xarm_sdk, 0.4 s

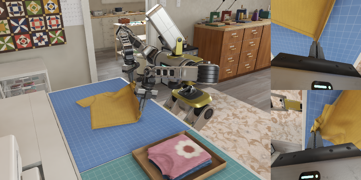R 262 -177 866, -8 -3 -100, 92 37 -8, 4. L 380 154 840, 26 -6 -96, -94 22 -27, 3. Base. Camera 865 993 1395, -43 -80 -42, -87 49 -3
right.set_servo_cartesian([262.4, -177.1, 866.1, -175.4, -0.2, 111.9])
right.set_gripper_position(33)
left.set_servo_cartesian([379.8, 153.8, 839.6, -164.6, -0.1, -103.1])
left.set_gripper_position(19)
base.move(0.0, 0.0, 0.0)

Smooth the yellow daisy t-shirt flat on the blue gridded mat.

right.set_servo_cartesian([257.6, -178.7, 855.4, -174.7, 0.1, 111.5])
right.set_gripper_position(42)
left.set_servo_cartesian([379.4, 154.3, 838.8, -164.7, -0.1, -103.1])
left.set_gripper_position(0)
base.move(-0.1, 0.0, 0.0)
